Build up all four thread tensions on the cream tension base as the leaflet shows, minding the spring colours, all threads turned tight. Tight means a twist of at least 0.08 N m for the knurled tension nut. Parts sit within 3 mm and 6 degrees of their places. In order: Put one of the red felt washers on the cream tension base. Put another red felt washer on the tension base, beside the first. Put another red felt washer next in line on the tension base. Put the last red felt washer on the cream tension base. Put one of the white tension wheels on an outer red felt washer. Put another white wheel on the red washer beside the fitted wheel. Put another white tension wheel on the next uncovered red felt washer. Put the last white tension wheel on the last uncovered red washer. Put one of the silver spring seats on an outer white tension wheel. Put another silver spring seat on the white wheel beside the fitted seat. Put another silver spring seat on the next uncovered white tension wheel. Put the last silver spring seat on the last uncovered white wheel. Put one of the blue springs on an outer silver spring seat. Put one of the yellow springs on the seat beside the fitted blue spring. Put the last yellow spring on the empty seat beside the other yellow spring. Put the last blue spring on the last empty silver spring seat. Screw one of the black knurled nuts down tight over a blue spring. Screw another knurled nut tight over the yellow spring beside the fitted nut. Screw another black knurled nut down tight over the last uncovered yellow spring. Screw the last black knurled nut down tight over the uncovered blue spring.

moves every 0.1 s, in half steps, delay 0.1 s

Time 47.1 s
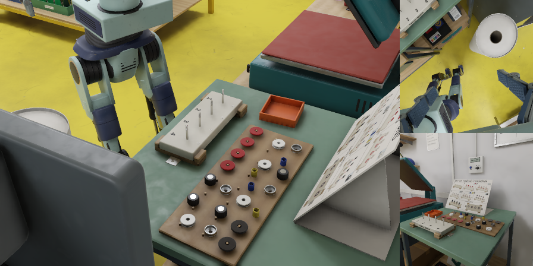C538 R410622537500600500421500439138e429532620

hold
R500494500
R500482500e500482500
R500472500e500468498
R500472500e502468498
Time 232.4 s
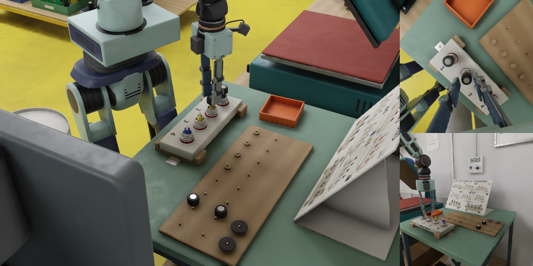C538 R505669510500600500561500421034e462534549

R500500500500382500500
R500500500500382500500
R500500500500384500500
R500500500500384500500
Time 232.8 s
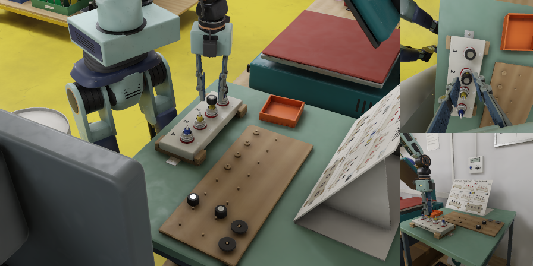C538 R505669510500600500600500509034e458534545

R500500500500392500500
R500500500502432500500
R500500500502476500500
R500500500
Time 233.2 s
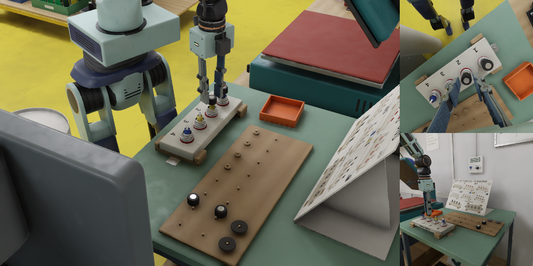C538 R505669510500600500576500565034e455535542

R500500502500500500487
hold
R500500500
hold
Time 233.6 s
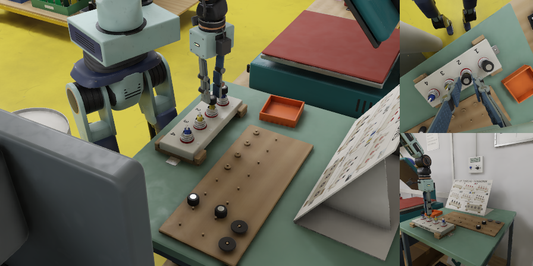C538 R505669510499600500574500567026e455535542

R500500500500510500500
R500500500500550500494
R500500500500594500500
R500500500498616500500
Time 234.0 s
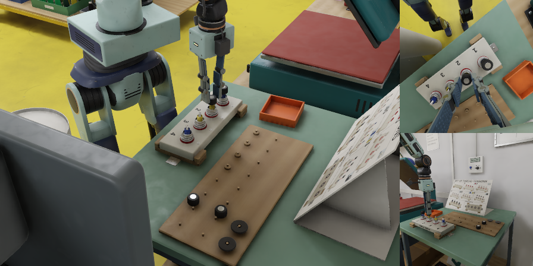C538 R505669510500600501589500546026e457534544

R500500500498620500500
R500500498500616500500
R500500498500616500500
R498500498500618500500
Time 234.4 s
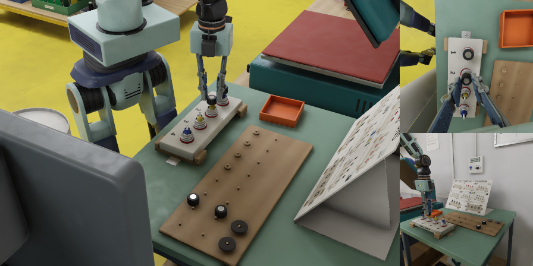C538 R505669510500600500595500469026e459534547

R498500500500618500500
R498500500500620500500
R498500500500618502500
R496500500500616502500
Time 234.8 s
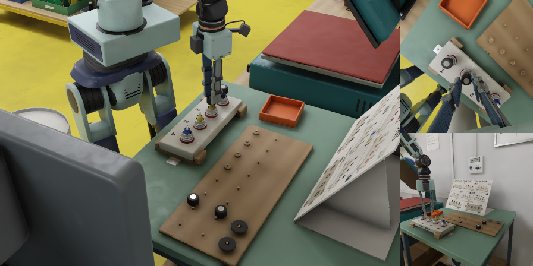C538 R505669510501600500535500406026e463533550

R496500500500616500500e521500519
R496500502500618500500
R496500502500616502500
R496500502500616502500
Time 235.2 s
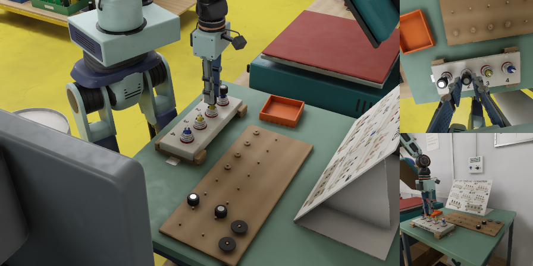C538 R505669509501600500448500414026e467533554

R498500502500618500500
R498500502500616500500
R498500502500616500500
R498500502500618500500
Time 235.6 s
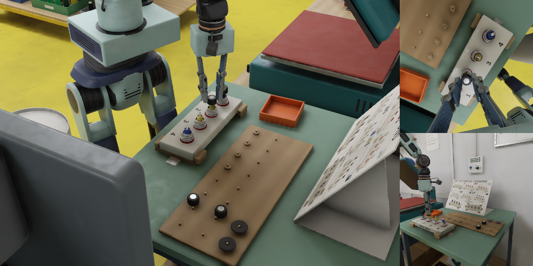C538 R505669509500600499401500487026e470534557

R498500502500618500500
R500500502500618500500
R500500502500616498500
R500500502500616498500
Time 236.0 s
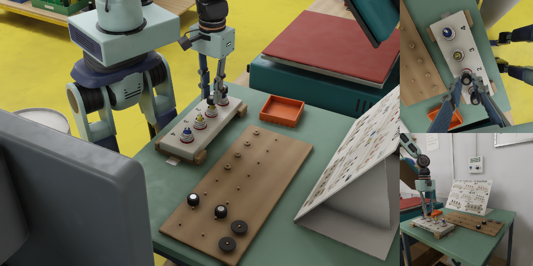C538 R505669509499600500436500577026e475535561

R500500502500618500500
R500500502500616500500
R500500502498618500500
R500500500498618500500
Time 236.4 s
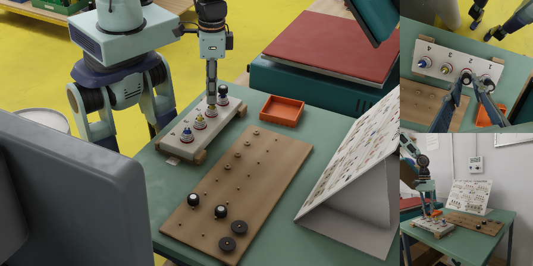C538 R505669510500600500520500598026e480536566

R500500500500610500500
R500500500500568500500
hold
hold
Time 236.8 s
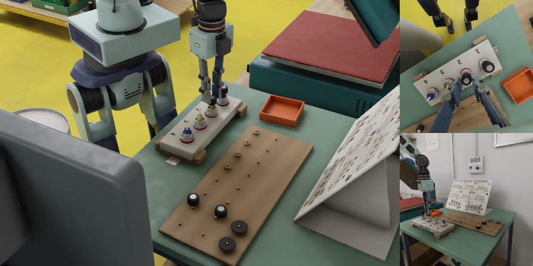C538 R505669510500600500574500568026e484538569

hold
R500500498500500502510
R500500498500500500508
hold
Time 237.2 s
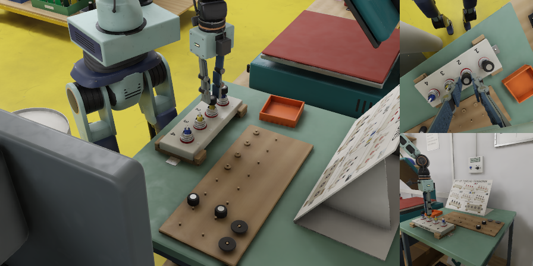C538 R505669510500600500575500567028e484538569

R500500502500500500500
R500500502500474502500
R500500500500426500500
R500500498500394500500
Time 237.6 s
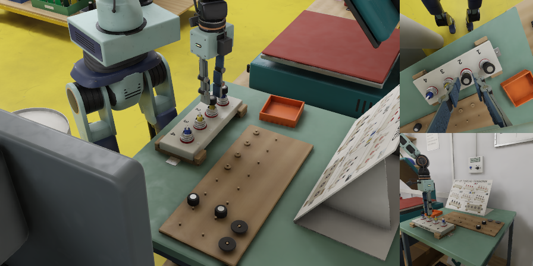C538 R505669510500600500563500578034e484538568

R500500500500384500500
R502500500500382500500
R500500500500382500500
R498500500500384500500
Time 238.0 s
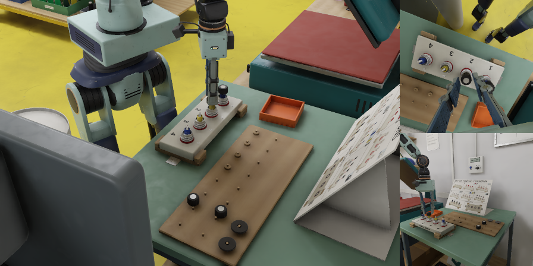C538 R505669510500600500480500598034e478536563

R500500500502382500500
R500498500502384500500
R500500500500382500500
R500500500500382500500
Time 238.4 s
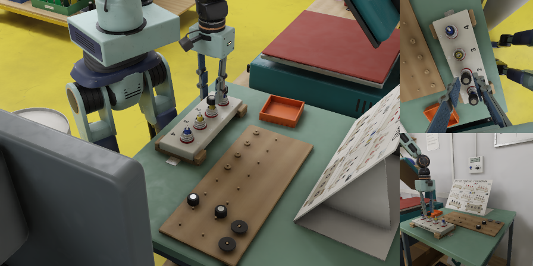C538 R505669510500600500411500546034e473534559

R500500500500380500500
R500500500500384500500
R500500502500384500500
R500500502500382502500
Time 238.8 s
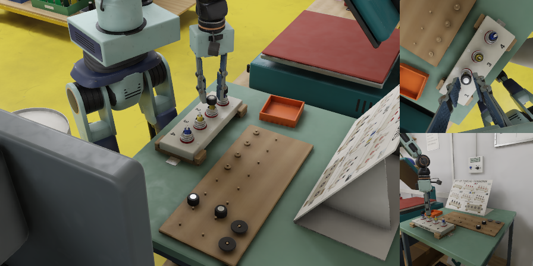C538 R505669510500600499414500449034e468533555

R500500500500380502500e490500490
R500500500502382500500
R500500500502382500500
R500500498500386500500
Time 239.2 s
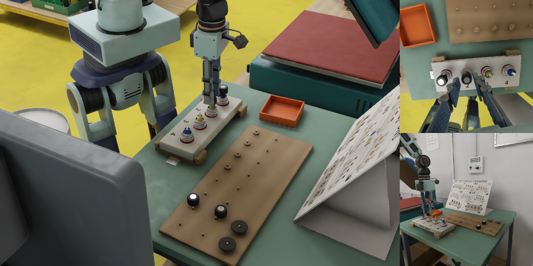C538 R505669510500600500475500403034e466534553

R500500500500380500500
R500500500500382500500
R500500500500380500500
R500500500500384500500
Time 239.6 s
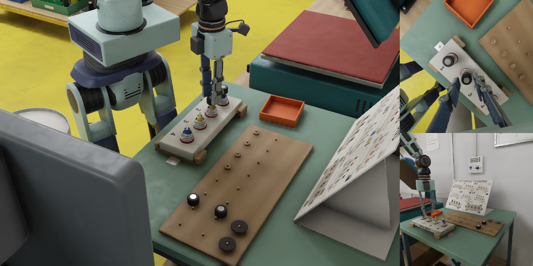C538 R505669510500600500561500421034e462534549

R500500500500384500500
R500500500500384500500
R500500500500382500500
R500500500500382500500
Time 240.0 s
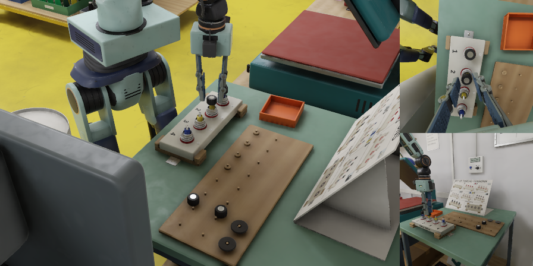C538 R505669510500600500600500508034e458534545

R500500500500380500500e485502487
R500500500500410500500
R500500500500458500500
hold
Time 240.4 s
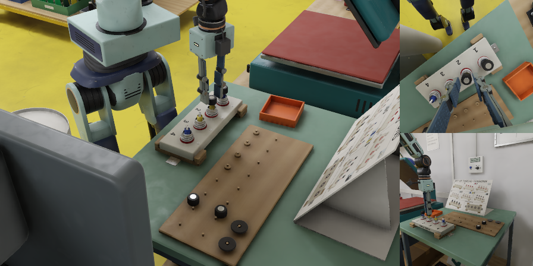C538 R505669510500600500575500566034e456535543

hold
R500500500502502500480
hold
R500500500500500500500
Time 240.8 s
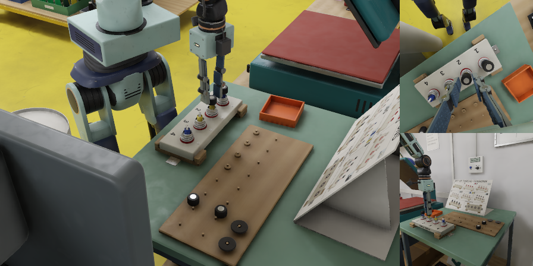C538 R505669510500600500575500566027e455535542

hold
R500500500500526500500
R500500500500574500500
R500500500500608500500
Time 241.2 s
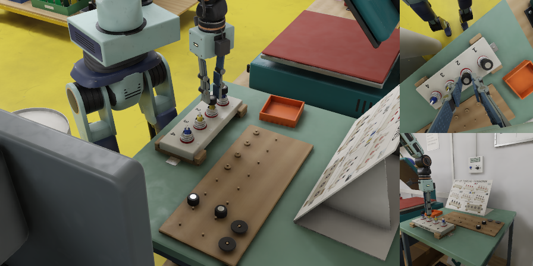C538 R505669510500600500589500545025e457534543

R500500500500616500500
R500500500500616500500
R500500500500618500500
R498500500500616500500
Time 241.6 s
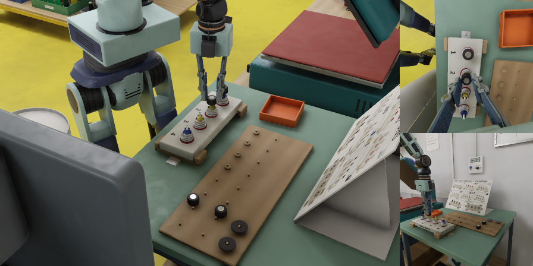C538 R505669510500600500595500470025e459534546

R498500500500620500500
R498500500500618502500
R498500500500618502500
R498500500500616500500
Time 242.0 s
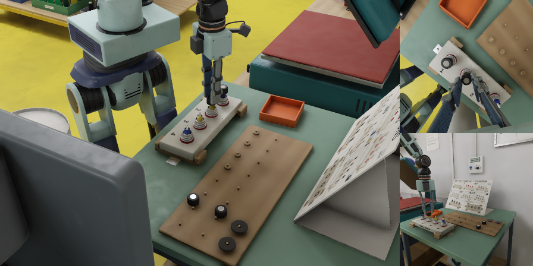C538 R505669510500600500525500403025e463534550

R498500500500618500500
R498500502500618500500
R498500502500618500500
R498500502500618500500
